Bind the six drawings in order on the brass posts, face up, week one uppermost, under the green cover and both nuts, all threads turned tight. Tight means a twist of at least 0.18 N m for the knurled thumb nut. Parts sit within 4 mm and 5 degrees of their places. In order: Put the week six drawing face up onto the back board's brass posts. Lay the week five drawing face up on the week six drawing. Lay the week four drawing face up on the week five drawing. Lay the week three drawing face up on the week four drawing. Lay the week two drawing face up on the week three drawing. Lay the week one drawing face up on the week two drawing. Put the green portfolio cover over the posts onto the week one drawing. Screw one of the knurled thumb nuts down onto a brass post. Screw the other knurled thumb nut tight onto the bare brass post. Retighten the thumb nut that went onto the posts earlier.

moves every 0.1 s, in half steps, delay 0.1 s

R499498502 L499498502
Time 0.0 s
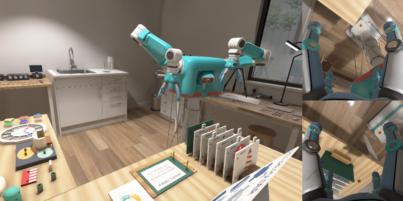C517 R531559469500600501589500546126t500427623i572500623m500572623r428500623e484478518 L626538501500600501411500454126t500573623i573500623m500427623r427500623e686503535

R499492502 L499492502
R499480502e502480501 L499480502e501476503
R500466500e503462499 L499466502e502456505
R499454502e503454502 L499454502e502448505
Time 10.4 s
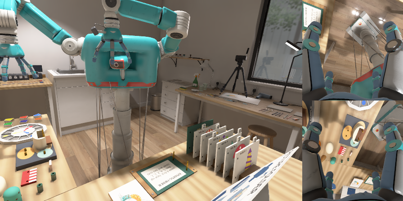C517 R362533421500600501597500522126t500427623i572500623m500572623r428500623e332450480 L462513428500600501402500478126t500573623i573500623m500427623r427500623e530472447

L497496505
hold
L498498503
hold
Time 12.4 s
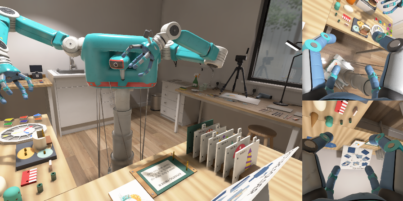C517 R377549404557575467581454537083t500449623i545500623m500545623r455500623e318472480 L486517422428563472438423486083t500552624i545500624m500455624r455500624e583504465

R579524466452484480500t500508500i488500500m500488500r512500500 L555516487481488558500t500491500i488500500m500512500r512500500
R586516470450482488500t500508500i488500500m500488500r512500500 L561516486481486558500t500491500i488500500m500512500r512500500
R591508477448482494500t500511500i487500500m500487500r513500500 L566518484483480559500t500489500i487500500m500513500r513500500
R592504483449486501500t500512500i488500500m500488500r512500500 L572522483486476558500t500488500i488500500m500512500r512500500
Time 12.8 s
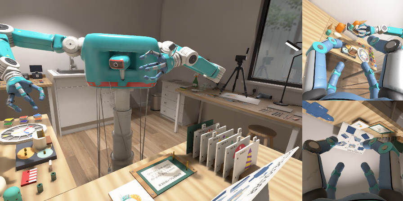C517 R395554397572550452568462563060t500459623i532500624m500532624r468500624e315492473 L498520418412521458479402495060t500541624i532500624m500468624r468500624e593526487

R594496488450488507500t500512500i494500500m500494500r506500500 L578526479491470557500t500487500i494500500m500506500r506500500
R596490492450488511500t500513500i495500500m500495500r505500500 L582530477497466555500t500487499i495500499m500505499r505500499
R594492495446488515500t500504499i494500498m500494498r506500498e538526427 L579530478504460550500t500496499i493500498m500507498r507500498
R593496497441486520500t500512495i479500491m500479491r521500491 L573528479510456547500t500488494i478500490m500522490r522500490
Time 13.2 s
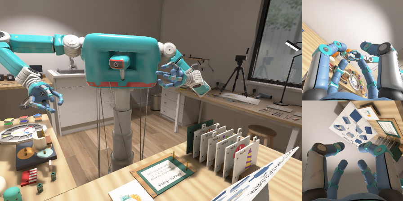C517 R416552394575533443562494578036t500473623i523500624m500523624r477500624e320501460 L516525413424483437522402501036t500526623i523500623m500477623r477500623e584553508

R591498501438486525500t500503499i498500499m500498499r502500499 L562526484514454545500t500498499i497500499m500503499r503500499
R589500501433486529500t500511496i487500494m500487494r513500494 L552524485517452544500t500488496i487500493m500513493r513500493
R583506503431486530500t500498503i510500504m500510504r490500504 L549520486518452542500t500503503i511500504m500489504r489500504
R575510505430486532500t500499502 L555520487520452543500t500500501i501500501m500499501r499500501
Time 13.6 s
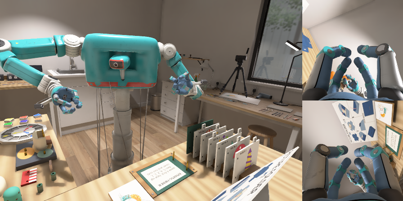C517 R436552394577518439549544575017t500481620i512500619m500512619r488500619e330510445 L530530409460471413552415504016t500518620i511500618m500489618r489500618e577561519

R567512508430488532500 L566528489524454543500t500504503i511500505m500489505r489500505
R561512506431490530500e553538466 L577532490526456544500
R557514509429492529500e553536470 L588536494532462545500
R552516509429494529500 L596538501540468543500
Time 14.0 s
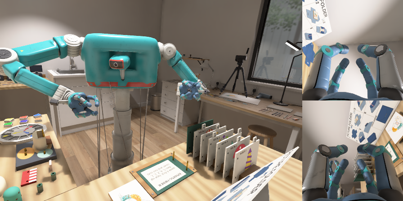C517 R451555395580503440529586542029t500479623i521500623m500521623r479500623e343520436 L546537406500482402575435512028t500522623i520500623m500480623r480500623e582557519

R550518509430496527500 L592534508544476536500
R545518509428498526500 L581530511545484530500
R543520510429500525500 L567524512546490524500
R540520511428502522500e554534489 L557518513548494520500
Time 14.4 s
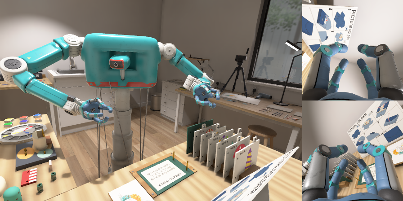C517 R462559397582487445509599490029t500478623i521500623m500521623r479500623e354529432 L566546407517518403588453507030t500522623i521500623m500479623r479500623e592545521

R537522512428504519500 L550516514549498518500
R536520509428506517500 L547516515551502519500
R534522510428510515500 L543514513551502519500
R531522510430512511500 L542514512550502517500
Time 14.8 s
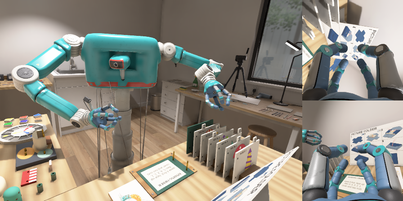C517 R470564399583469454495579438029t500478623i521500623m500521623r479500623e366537430 L577551410513554417594466493030t500522623i521500623m500479623r479500623e603522519

R529522509431514509500 L541516513550502517500
R528522511430516507500 L544518515552500518500
R526522510432518503500 L549524516556500518500
R525520509436518501500 L554532514558500519500
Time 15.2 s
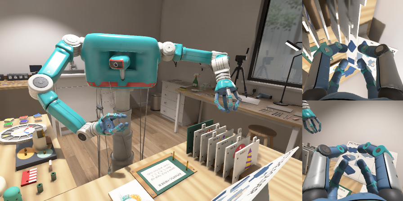C517 R477569402581452467483535408029t500478623i521500623m500521623r479500623e379546433 L587556414505583444597483483030t500522623i521500623m500479623r479500623e605507514

R522518510443518500500 L555544512555498517500
R518516508450518500500 L550554512547498515500
R513512505460516498500 L535552508532498509500
R509510505470512497500 L517542503516498504500
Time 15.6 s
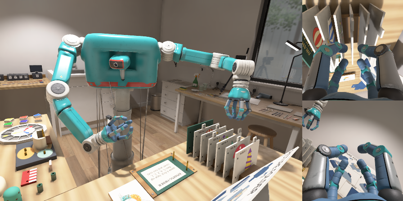C517 R482573403576438481469492405029t500478623i521500623m500521623r479500623e397555440 L599568417493598481598503482030t500522623i521500623m500479623r479500623e602512499

R505504503483508497500 L506522501
L502506501501500498500
R499496502
hold
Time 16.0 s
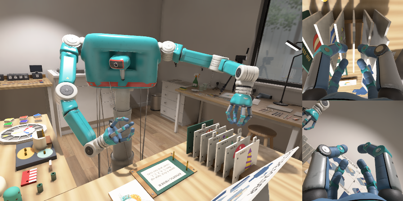C517 R483574404575436483466485407029t500478623i521500623m500521623r479500623e402556442 L600571417493598483598504482030t500522623i521500623m500479623r479500623e601514498

hold
hold
hold
R499496502 L501496503
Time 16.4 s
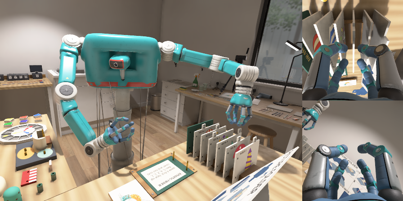C517 R482574404575436483466485407029t500478623i521500623m500521623r479500623e401556442 L600571417493598483598504482030t500522623i521500623m500479623r479500623e601513498

R499494502 L501494503
hold
hold
hold
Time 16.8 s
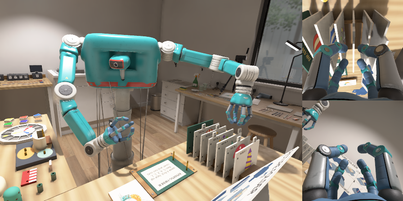C517 R482574404575436483466485407029t500478623i521500623m500521623r479500623e401556441 L601571417493598483598504482030t500522623i521500623m500479623r479500623e601513498

L498510499
L498526495t500499500i499500500m500501500r501500500
R499498502 L498542492
L497548489t500496500i496500500m500504500r504500500
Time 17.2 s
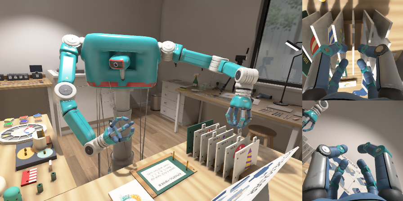C517 R482574404575436483466485407029t500478623i521500623m500521623r479500623e401556441 L600575416493598483598503482029t500521623i521500623m500479623r479500623e601515497

L496546491t500497499i495500498m500505498r505500498
L497538494t500490495i485500493m500515493r515500493
L497526496t500497499i495500498m500505498r504500498
L498514499t500492497i489500495m500511495r511500495
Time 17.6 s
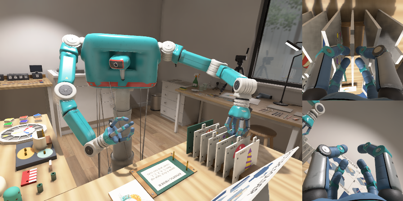C517 R482574404575436483466485407029t500478623i521500623m500521623r479500623e401556442 L600586414493598483598504482012t500514620i511500619m500489619r488500619e598521494

L497506501t500501503i507500504m500493504r493500504
Lt500500503
Lt500501501i500500501m500500501r500500501
Lt500490494i483500491m500517491r517500491
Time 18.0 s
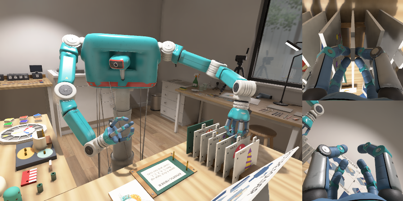C517 R482574404575436483466485407029t500478623i521500623m500521623r479500623e401556442 L599587414493598483598504482016t500514623i516500622m500484622r484500622e597522493

Lt500481488i471500482m500529482r529500482
Lt500501502i502500503m500498503r498500503
Lt500497499i496500498m500504498r505500498
Lt500489493i485500490m500515490r516500489
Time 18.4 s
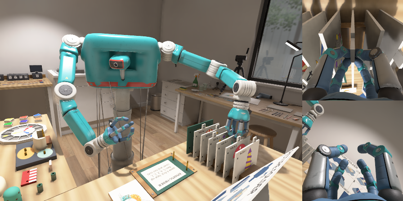C517 R482574404575436483466485407029t500478623i521500623m500521623r479500623e401556442 L600587414493598483598504482008t500511622i510500621m500490621r489500621e597522493

Lt500482487i476500481m500524481r525500480
Li477500483m500523483r523500483
Lt500485490i478500483m500522483r523500483
L500492500
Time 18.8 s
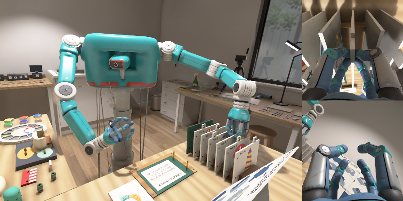C517 R482574404575436483466485407029t500478623i521500623m500521623r479500623e401556442 L599587414493598483598504482005t500509620i509500620m500491620r490500620e597522493

L498468503
L497440505
L493410508
L491388509
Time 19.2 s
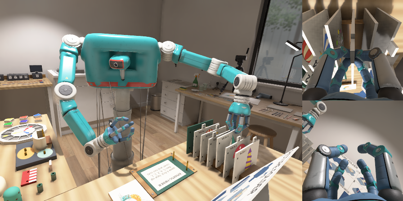C517 R482574404575436483466485407029t500478623i521500623m500521623r479500623e401556442 L599575414493598483598503482005t500509620i509500620m500491620r490500620e600516495

L489380508
L484380507500498500500
L469386501503490504500
L450398495506482510500
